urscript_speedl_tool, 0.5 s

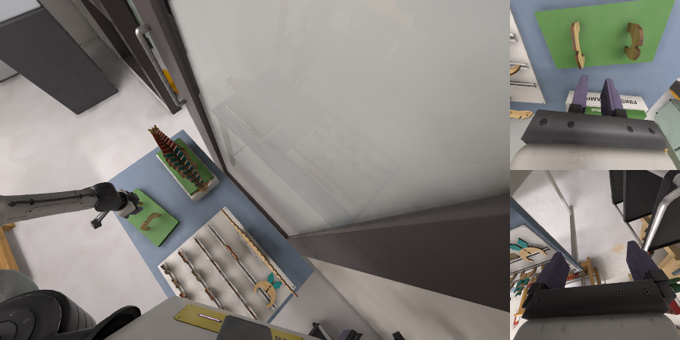R 317 736 -322, -14 95 -28, 60 -14 -79, 94. L -498 763 136, -2 100 -2, -64 0 77, 24. Camera 940, 0 93 37, 100 0 0

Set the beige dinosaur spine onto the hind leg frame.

speedl(in_tool([0.000, 0.000, 0.000, 0.00, 0.00, 0.00]), a=5) # right
rq_move(0) # right
speedl(in_tool([-0.137, -0.189, -0.001, 0.01, 0.07, 0.68]), a=5) # left
rq_move(190) # left
